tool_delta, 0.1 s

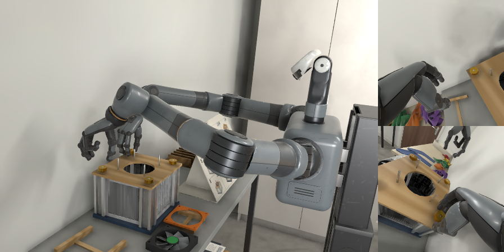R -193 503 1291, 0 100 -1, -51 0 -86, 34, tips 17 22 124, 26 72 125, 6 72 125, -13 41 67. L -245 415 1007, 0 100 1, 98 0 -22, 44, tips 17 -17 123, 26 -77 124, 6 -77 125, -13 -40 67. Base. Camera 697, 2 29 96, 100 -6 0

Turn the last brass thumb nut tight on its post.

R501500499500500500501t500500500i501500500m500500501r500500500 L500501499t500500500i500500500m500501500r500500500 B500500500
